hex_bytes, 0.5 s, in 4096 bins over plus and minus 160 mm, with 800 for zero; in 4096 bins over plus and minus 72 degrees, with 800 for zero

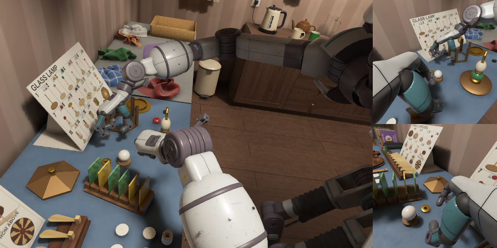R -183 650 720, 20 91 -37, -81 -6 -58, 25, tips 25 27 133, 25 89 135, 9 54 92. L -11 558 543, 16 91 40, 92 1 -39, 27, tips 22 -25 153, 22 -91 155, 9 -55 92. Base. Camera 1481, 8 61 79, 99 -14 0

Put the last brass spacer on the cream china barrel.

7CDAD7A1E84E816733CA5800800800800800800800800800800800800800800800C51800800800800800800800800800800800800
